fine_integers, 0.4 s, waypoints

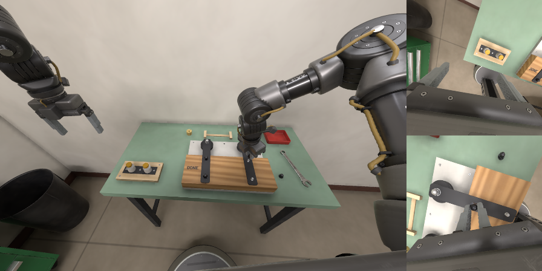R 489 -244 968, 10 -25 -96, -92 -38 0, 16. L 504 383 1145, 0 0 -100, 0 -100 0, 110. Base. Camera 131 -6 1454, 71 -5 -70, -7 -100 0
48890,-24448,96775,24725,-16470,3312,1591,50373,38295,114486,31411,3,17,11000,0,0,0

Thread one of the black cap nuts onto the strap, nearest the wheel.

48897,-24433,95609,24760,-16406,3295,857,50430,38292,114494,31412,3,15,11000,-1,0,-3
